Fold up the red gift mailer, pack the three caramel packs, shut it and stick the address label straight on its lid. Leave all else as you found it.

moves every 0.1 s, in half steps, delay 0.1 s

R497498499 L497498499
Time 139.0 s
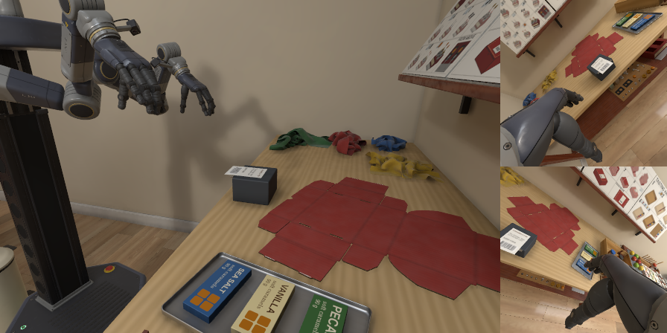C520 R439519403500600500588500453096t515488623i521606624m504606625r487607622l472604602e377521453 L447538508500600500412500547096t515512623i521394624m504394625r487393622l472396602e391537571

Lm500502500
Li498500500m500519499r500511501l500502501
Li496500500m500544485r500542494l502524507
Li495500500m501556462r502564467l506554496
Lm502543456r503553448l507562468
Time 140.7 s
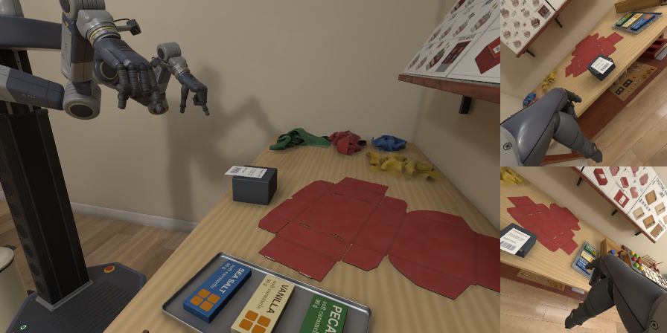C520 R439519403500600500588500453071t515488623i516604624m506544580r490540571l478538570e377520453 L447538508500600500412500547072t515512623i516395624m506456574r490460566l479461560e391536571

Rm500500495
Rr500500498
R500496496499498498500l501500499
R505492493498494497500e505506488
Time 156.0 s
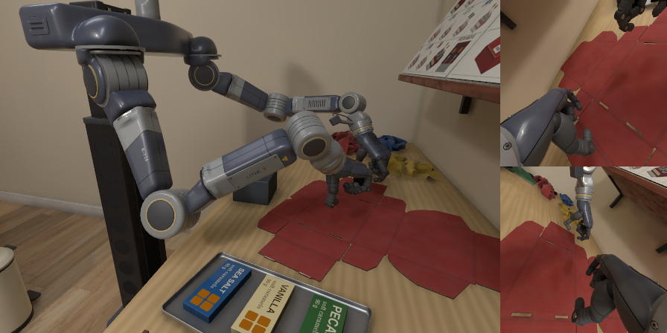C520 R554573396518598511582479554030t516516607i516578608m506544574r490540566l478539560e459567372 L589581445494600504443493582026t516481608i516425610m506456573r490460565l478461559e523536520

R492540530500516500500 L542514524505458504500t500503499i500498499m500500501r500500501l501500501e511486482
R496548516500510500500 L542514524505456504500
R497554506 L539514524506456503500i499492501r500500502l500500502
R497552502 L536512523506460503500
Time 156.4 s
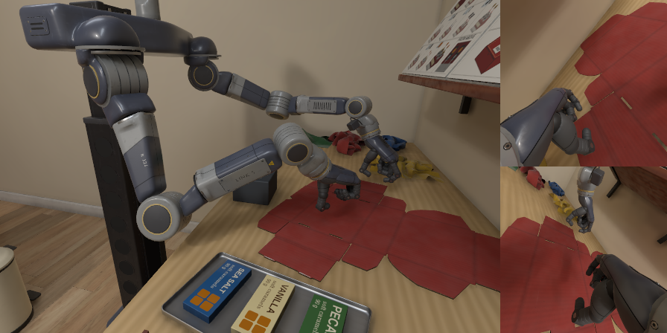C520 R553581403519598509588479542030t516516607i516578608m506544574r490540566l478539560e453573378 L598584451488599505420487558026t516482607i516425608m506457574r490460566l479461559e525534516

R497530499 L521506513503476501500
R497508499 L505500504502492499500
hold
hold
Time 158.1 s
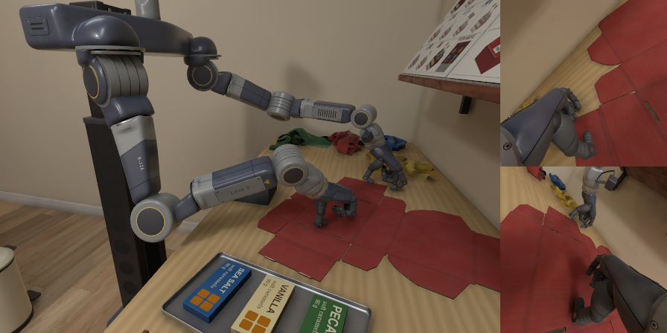C520 R552592403519598508589479541030t516516607i516578608m506544574r490540566l478539560e448575381 L603592454486599506410485541031t516485607i516422608m506457575r490460566l479461560e526535511

L485502511
R498506501 L483502515
L483502519500502500500
L476502526500506500500e490508534
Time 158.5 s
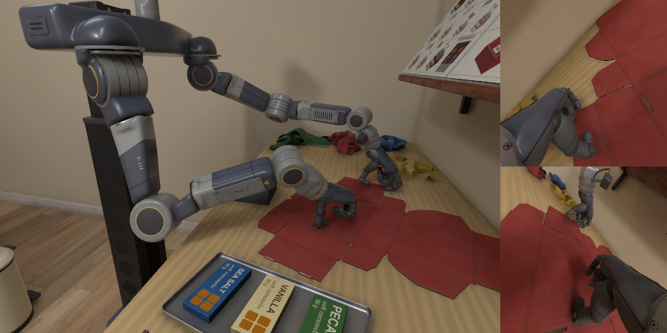C520 R552592403520598508589479541030t516516607i516578608m506544574r490540566l478539560e448575381 L601593456486599506410485542031t516485607i516421608m506457575r490460566l479461560e524537515

L467502535501508502500e484508544
Rt500499501 L459502545501508502500
L452502549501510502500
L448502546501510502500
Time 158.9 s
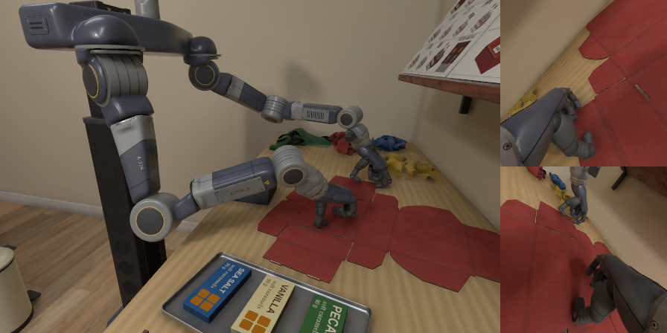C520 R552592403519598508589479541030t516516607i516578608m506544574r490540566l478539560e448575381 L594593463487599507413485546031t516485607i516421608m506457575r490460566l479461560e520539525

Rt500498501 L447502545501510502500i500502500
L450502538501510502500e466514545
L457502530501508502500e473508537
Rt500499500 L468502521501506502500
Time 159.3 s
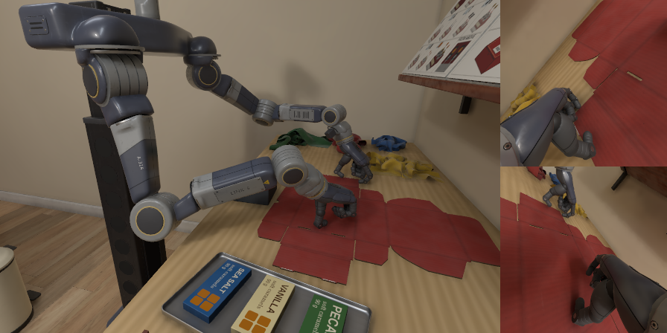C520 R552592403519598508589479541031t516515607i516578608m506544574r490540566l478539560e448575381 L584594472488599508416485553031t516485607i516421607m506457575r490460566l479461560e512544536

L479502512501504502500
L490500506
hold
R497502499 L503498498
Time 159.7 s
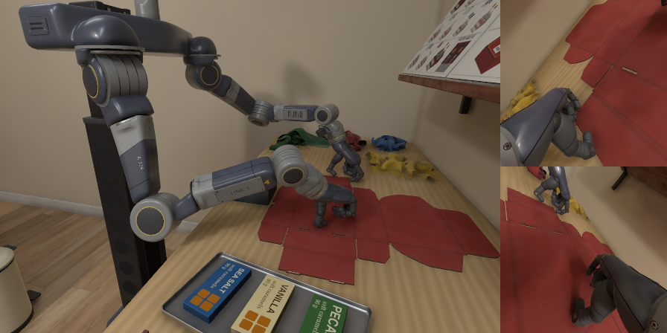C520 R552592403519598508589479541031t516515607i516578608m506544574r490540566l478539560e448575381 L579594476488599509418485555031t516485607i516421607m506457575r490460566l479461560e508545540

R497498499 L508494498500502500500i500502501
R499484498 L511482498500508500500
R497472499 L509470499500514500500i500499500
R498478501t501500500 L502478499500510500500
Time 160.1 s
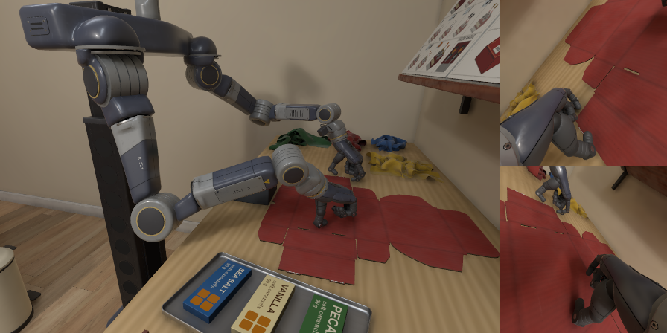C520 R552591403519598508589479541031t516515607i516578608m506544574r490540566l478539560e449575381 L581592476487599509420485557030t516485607i516423608m506457575r490460566l479461560e510544540

R498492501
Rt500501500
L500498500
R498498497500498500500 L499498498499504498500
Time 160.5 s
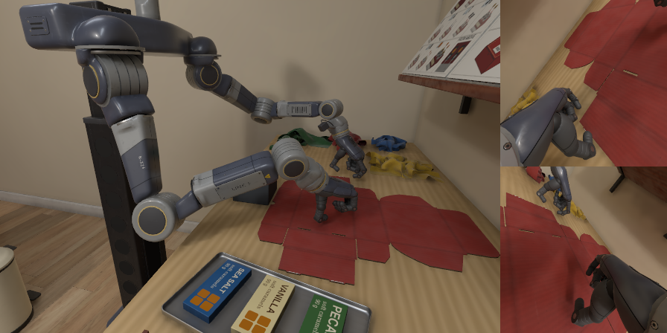C520 R552588403519598508589479541031t516515607i516578608m506544574r490540566l478539560e450574380 L581590476488599510422484561031t516485607i516422608m506457575r490460566l479461560e511542540

R500494477500486500500 L501494486494520497500
R503490457500474500500 L503492473488536495500
R505486449500468500500 L503492466485544495500
R505486449500466500500 L503492466484546493500
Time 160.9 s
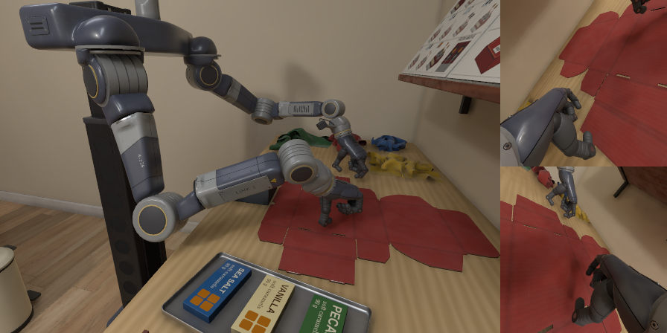C520 R553587397518598511582479553030t516516607i516578608m506544574r490540566l478539560e452572377 L582589471492600506435490576031t516485607i516421608m506457575r490460566l479461560e511543539

R505486449500468500500 L503492466484546493500
R504486451500468500500 L502492468484546496500
R503486450500468500500 L504490467483544494500
R505486449500468500500 L504490467484544493500e526486464
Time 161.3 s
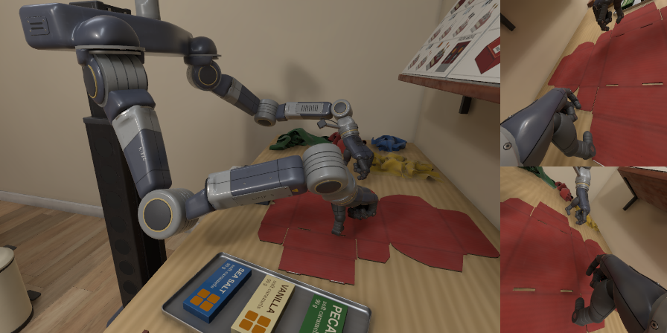C520 R554584386515598515566479572030t516516607i516578608m506544574r490540566l478539560e459565368 L584587464496600495466503594031t516485607i516421608m506457575r490460566l479461560e514544533

R508488449500468500500 L504492467487546494500
R511492452500468500500 L505492469484546493500
R521504457500476500500 L505494469484546493500
R531514466500484500500 L504492472487542494500
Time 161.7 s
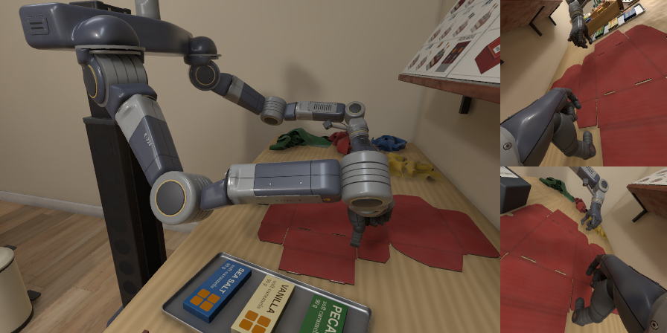C520 R557582375511598518547479586030t516516607i516578608m506544574r490540566l478539560e469554361 L585586456497599484500516599031t516485607i516421608m506457575r490460566l479461560e520540524

R519512482498492501500 L501494481491526496500
R504504495498498501500
hold
hold
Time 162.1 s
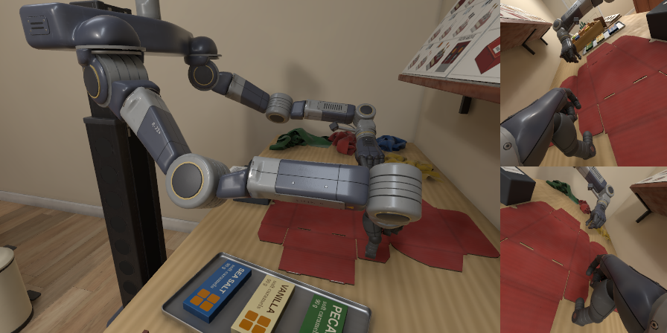C520 R561585371509598519542479588030t516516607i516578608m506544574r490540566l478539560e476546361 L586585452497598479516521596031t516485607i516421608m506457575r490460566l479461560e525536515

hold
hold
hold
R497500502
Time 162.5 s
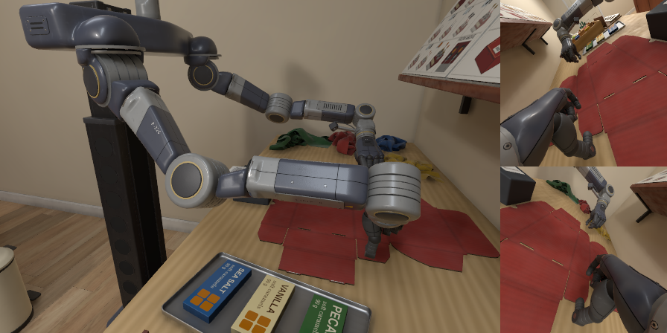C520 R561585371509598518542480588030t516516607i516578608m506544574r490540566l478539560e476546361 L586585452497598479516521596031t516485607i516421608m506457575r490460566l479461560e524536515

hold
hold
hold
R498522501 L497522502
R500544500502498499500 L495546503
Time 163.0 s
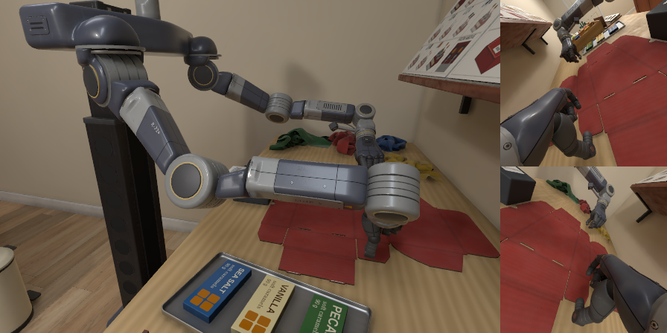C520 R561585372509598518542480588030t516516607i516578608m506544574r490540566l478539560e476546361 L586585452497598479516521596031t516485607i516421608m506457575r490460566l479461560e524536515

R501540502 L495540499
R500522504 L495522496
R499510510 L493510492
R501502513 L492502491
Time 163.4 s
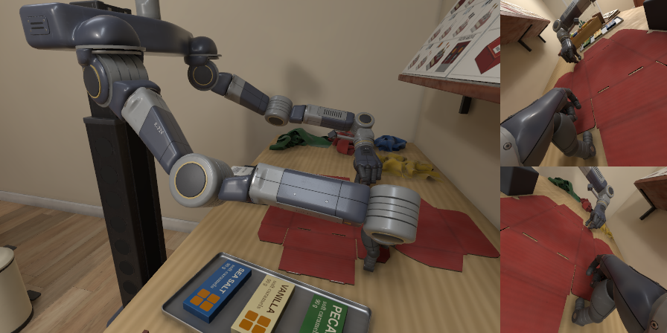C520 R561593372509598519542479588030t516516607i516578608m506544574r490540566l478539560e477547362 L586593452497598479516521596031t516485607i516421608m506457575r490460566l479461560e524539512

R502502515 L493502488
R502500515 L495500487
R500494512503500498500 L494494490497500502500
R498486508508500498500 L493486492492500502500
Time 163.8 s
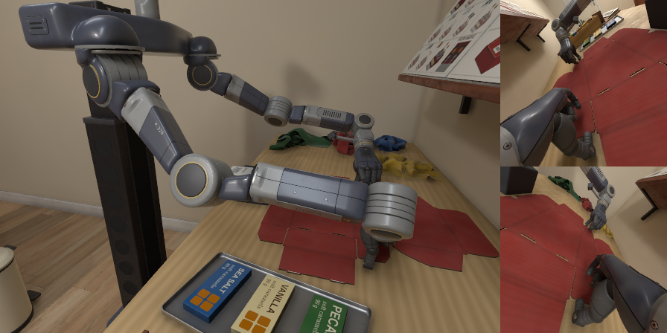C520 R562593374509598518542479589032t515514608i516579608m506544574r490540566l478539560e477547363 L585593450497598480516520597032t516486607i516421608m506457575r490460566l479461560e524539512

R498478508e499496494 L495476491t500497499
R500472512t501503498e500494493 L492470491
R500468516497500499500t501504498 L492466486502500499500t500496499e506486506
R503466521495500503500 L491464480506500499500
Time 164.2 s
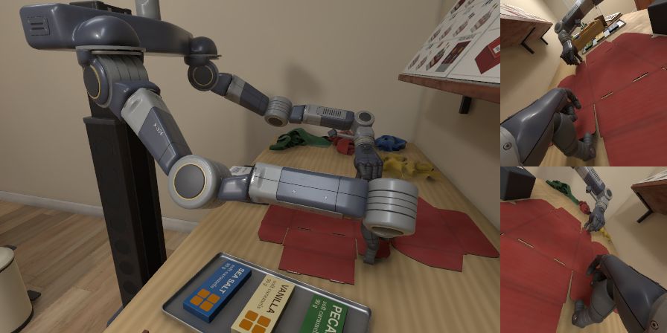C520 R562589374510597521541477588033t515513608i516579608m506544574r490540566l478539560e477547362 L585589450496597477516523596033t516487608i516421608m506457575r490460566l479461560e524539513

R506468526491500505500t501505498 L489466474509500499500t500495498
R506472531490500506500 L488472472511500498500
R507476535488500507500t501504498 L486476469512502497500t500495498
R506484531488500507500 L487484470515502498500
